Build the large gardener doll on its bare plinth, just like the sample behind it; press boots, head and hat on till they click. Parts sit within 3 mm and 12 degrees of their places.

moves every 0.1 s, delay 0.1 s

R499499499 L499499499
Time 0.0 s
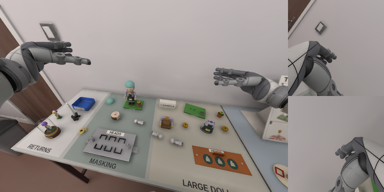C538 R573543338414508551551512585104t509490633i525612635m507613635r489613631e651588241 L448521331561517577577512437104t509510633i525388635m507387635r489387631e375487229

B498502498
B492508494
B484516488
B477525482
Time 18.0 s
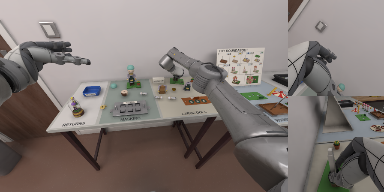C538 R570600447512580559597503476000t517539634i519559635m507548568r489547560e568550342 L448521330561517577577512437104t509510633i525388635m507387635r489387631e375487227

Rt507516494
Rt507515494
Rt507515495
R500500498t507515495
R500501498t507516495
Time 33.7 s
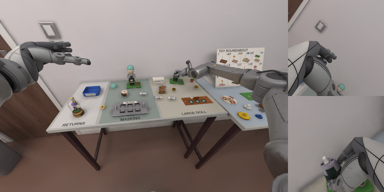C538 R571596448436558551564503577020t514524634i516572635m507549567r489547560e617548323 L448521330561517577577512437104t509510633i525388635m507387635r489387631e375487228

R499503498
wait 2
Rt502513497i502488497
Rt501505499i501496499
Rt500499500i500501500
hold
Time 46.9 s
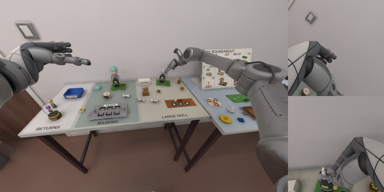C538 R546584440443581511524504597000t517538634i518561636m507548571r489545563e605544330 L448521330561517577577512437104t509510633i525388635m507387635r489387631e375487228

R500501499
R500501499
R500501499
R500501499
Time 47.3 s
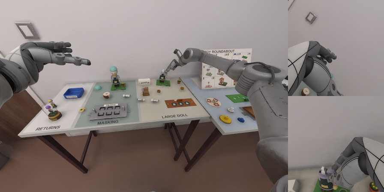C538 R546585440443581511524504597000t517538634i518561636m507548571r489545563e605545330 L448521330561517577577512437104t509510633i525388635m507387635r489387631e375487228

R500502498
R499501498
hold
hold
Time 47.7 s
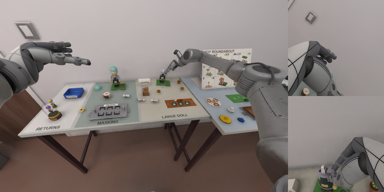C538 R546586440443581511524504597000t517538634i518561636m507548571r489545563e605545330 L448521330561517577577512437104t509510633i525388635m507387635r489387631e375487228

R500500499
R500502499
R500503499
R500503499
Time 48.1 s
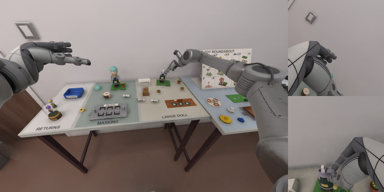C538 R546587440443581511524504597000t517538634i518561636m507548571r489545563e605545330 L448521330561517577577512437104t509510633i525388635m507387635r489387631e375487228

R500502499
R500502499
R500501499500498500500
R500500500500496500500
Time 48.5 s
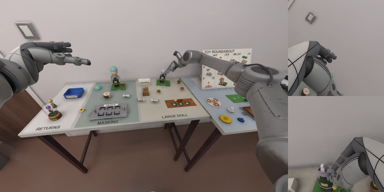C538 R546588440443581511524504597000t517538634i518561636m507548571r489545563e605546331 L448521330561517577577512437104t509510633i525388635m507387635r489387631e375487228

R500500500500496500500t502506498i500494498
Rt502507498i500493497m500500499r500500499
Rt503509498i501491497
Rt503510497m500500498r500501498
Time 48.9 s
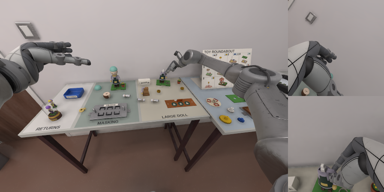C538 R546588441442581508520504598000t517538634i517561635m507548570r489545562e604548331 L448521330561517577577512437104t509510633i525388635m507387635r489387631e375487228

Rt502508498i501493498
Rt500502499i500497499m499500500r500500501
Rt500499500i500500499m500500501
Rt500499500i500501500
Rt500499500
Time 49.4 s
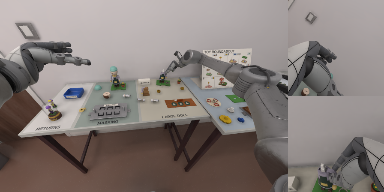C538 R546588441442581508520504598002t516537634i517561635m507548570r489546562e604548331 L448521330561517577577512437104t509510633i525388635m507387635r489387631e375487228

Rt500499500i500501500
Rt499497500i499503500
Rt499493500i499509500m500500502r500499502
Rt499493500i499509500m499501504r500498505
Rt499496500i499506500m499499507r500499506
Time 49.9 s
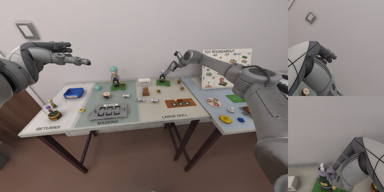C538 R546588441442581508520504598009t516532634i517567635m508548571r489545564e604548331 L448521330561517577577512437104t509510633i525388635m507387635r489387631e375487228

Rt500500501m499500504r500499506
Rt500501500m500500503
R501498499i500499500m500500502
R507495497r500500501
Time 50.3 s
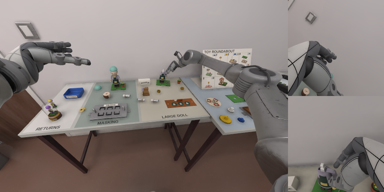C538 R546588441442581508520504598013t515530634i516571635m507548576r489544570e605548331 L448521330561517577577512437104t509510633i525388635m507387635r489387631e375487228

R514491496m500500502
R521486494m500500502
R523481490501500501500
R520475480501503503500
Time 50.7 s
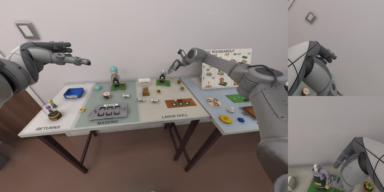C538 R553584439442581509520504598013t515531634i516571635m507548579r489544571e608547329 L448521330561517577577512437104t509510633i525388635m507387635r489387631e375487228

R512469469502505506500m500499501
R506465461503507508500
R502465457503507509500
R500465457503507509500
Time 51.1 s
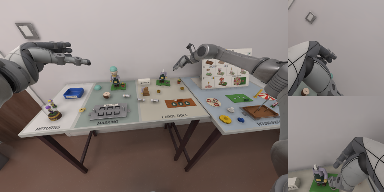C538 R558572427437575517528502596012t515531634i516571635m507547580r489544571e621540319 L448521330561517577576512437104t509510633i525388635m507387635r489387631e374487228

R500465457503507509500
R500465457504507508500e522474465
R500467458504507508500
R500470463504506507500
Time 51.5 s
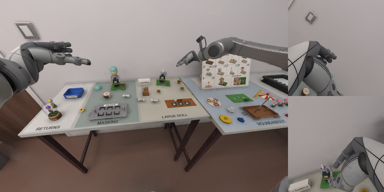C538 R558558411431566528538501593012t515531634i516571635m507547580r489544571e633529304 L448521330561517577576512437104t509510633i525388635m507387635r489387631e374487228

R499475469503505506500
R499480475502504505500
R499484480502503504500
R499490488501502502500
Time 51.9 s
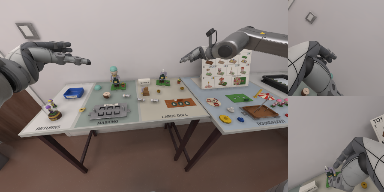C538 R558548399428559536545500589012t515531634i516571635m507547580r489544571e639523293 L448521331561517577577512437104t509510633i525388635m507387635r489387631e375487228

hold
hold
hold
hold
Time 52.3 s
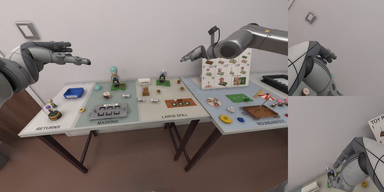C538 R558546398428558537546500589012t515531634i516571635m507547580r489544571e640522291 L448521331561517577577512437104t509510633i525388635m507387635r489387631e375487228

L498499498500500499500
L496500498498499496500
L493502498496498492500e497503496
L490503498494498488500e495505494
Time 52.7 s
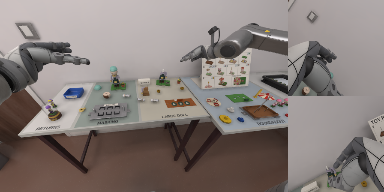C538 R558546398427558537546500589012t515531634i516571635m507547580r489544571e640522291 L448521330561517577577508437104t509510633i525388635m507387635r489387631e374487228

L487504497492497484500e491508491
L485505496490496478500e488511490
L485506494488496473500e487515488
L486504494487497468500e486519488
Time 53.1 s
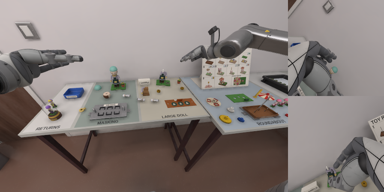C538 R558546398427558537546500589012t515531634i516571635m507547580r489544571e640522291 L442523330561510579579480442104t509510633i525388635m506387635r489387631e371491224

L489502493486497463500e483522488
L492500493485498458500e482525490
L496496493485499453500e481529492
L499490494484500448500e480532495
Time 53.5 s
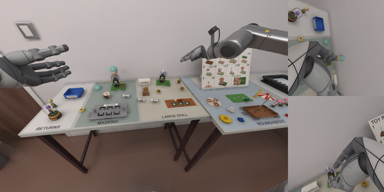C538 R558546398427558537546500589012t515531634i516571635m507547580r489544571e640522291 L438523327558492581555431453104t509510633i525388635m506387635r489387631e364500219

L502483495483501443500e480536500
L503475497483503438500e480539505
L501468500482504435500e481542510
L498461504481506433500e482543516
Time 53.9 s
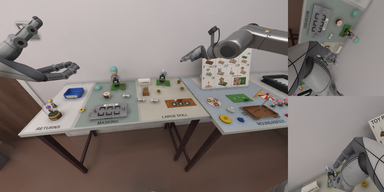C538 R558547398427558537546500589012t515531634i516571635m507547580r489544571e640522291 L439514326541468585481405474104t509510633i525388635m506387635r489387631e355514218

L493457510479507431500e484544524
L488455516477508430500e487542532
L483458524475510430500e490543540
L479463533472511431500e494540546
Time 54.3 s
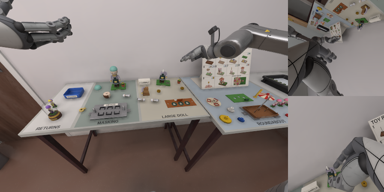C538 R558546398428558537546500589012t515531634i516571635m507547580r489544571e640522291 L434497332516469594408461503104t509510633i525388635m506387635r489387631e349530226

L479471543469511433500e498535551
L483481553467512435500e505530556
L491493561465512440500
L500507568461511444500
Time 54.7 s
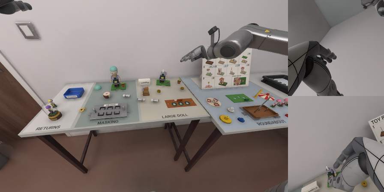C538 R558546398428558537546500589012t515531634i516571635m507547580r489544571e640522291 L426488351516501599419557513104t509510633i525388635m506387635r489387631e349542245

L512516569459510450500
L524527567458509455500
L535535563458508461500
L545541557457507467500e530496554
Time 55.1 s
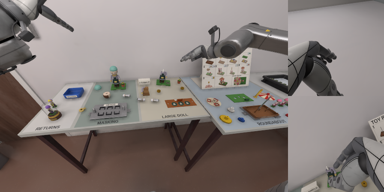C538 R558546397428558537546500589012t515531634i516571635m507547580r489544571e640522290 L433497379544536582474593474104t509510633i525388635m506387635r489387631e355545268

L551544548458505474500e531492549
L554547538459503479500e532486543
L554548529462501484500e532485538
R500499498 L551547520465499488500e532482533
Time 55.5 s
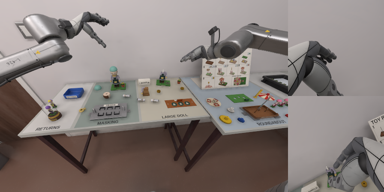C538 R558547397428558537546500589012t515531634i516571635m507547580r489544571e640522290 L455517397567555550501566425104t509510633i525388635m506387635r489387631e367541288

L548543512467499492500e531482529
L541540506471498495500e529482524
L536534501475498497500e527482520
L529530499479497499500e524483516
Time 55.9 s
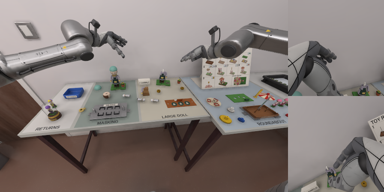C538 R558546397428558537546500589012t515531634i516571635m507547580r489544571e640522290 L474536401573564524508527404104t509510633i525388635m506387635r489387631e379534300

L522523497482497500500e520488513
L516518496486497500500e516491510
L511513496491498500500e512493507
L506507497495499501500
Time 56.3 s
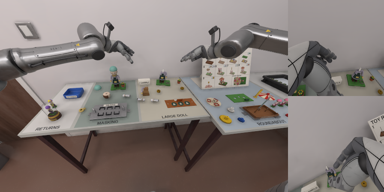C538 R558547397427558537546500589012t515531634i516571635m507547580r489544571e640522290 L483546400574567511512503401104t509510633i525388635m506387635r489387631e387529305

hold
hold
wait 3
L498499498
L498498497
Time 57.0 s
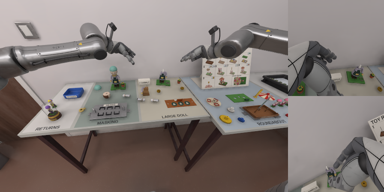C538 R558546397427558537546500589012t515531634i516571635m507547580r489544571e640522290 L484547400573568509512500401104t509510633i525388635m506387635r489387631e388527306

hold
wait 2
Lm500501500
Li498500500m499513501r500507501
Li495500500m499546486r499535497
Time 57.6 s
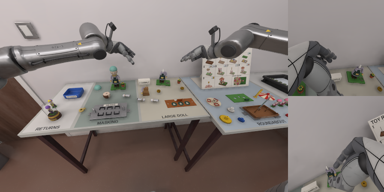C538 R558546397427558537546500589012t515531634i516571635m507547580r489544571e640522290 L484547400573568509513500401104t509510633i525388635m506387635r489387631e388527305

Li493500500m499558464r499565471
Li494500500m501548451r500559448
Li496500500m501522462r500533446
Lm501506483r501508471
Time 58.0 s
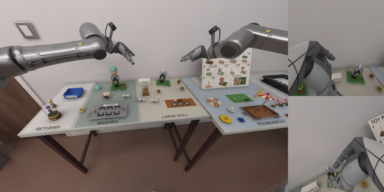C538 R558546397427558537546500589012t515531634i516571635m507547580r489544571e640522290 L484547400573568509512500401077t509510633i518388635m505446603r488450605e388527305

Lm501502492
Lm500500495r501500495
L499505499t501495501i500503501
L499517499t501492501i500506501m500500498
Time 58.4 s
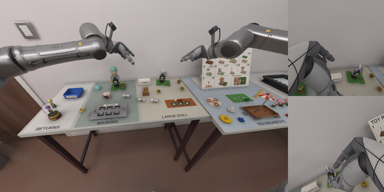C538 R558546397427558537546500589012t515531634i516571635m507547580r489544571e640522290 L484547400573568509512500401073t509510633i516390635m507453582r489457575e388527305

L500530499t502489500i500509500
L500540499500500499500t502489500i500510500
L499545499t502490500i500509500e498528504
L499548498t502491500i500510500
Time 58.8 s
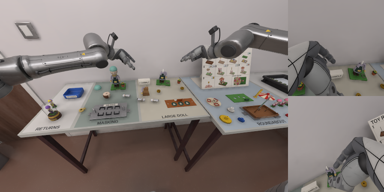C538 R558546397427558537546500589012t515531634i516571635m507547580r489544571e640522290 L484558400573567509512500401056t511498634i517400636m507453580r489457571e387534306

L500547498t502490500i500511500
L500548498t502489500i500510499
L500544499t502489500i500509500
L500537499t502491500i500510500
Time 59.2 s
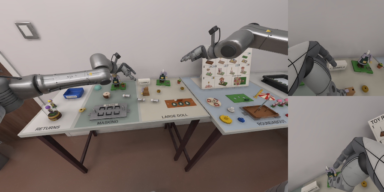C538 R558546397427558537546500589012t515531634i516571635m507547580r489544571e640522290 L484577400573567509512500401038t512487634i517412636m507453580r489457571e386548307

L500530498t501492500i499511500
L499524498t501493500i500511500e502517500
L499517499t501493500i500505500
L500508499t499501500i500503500
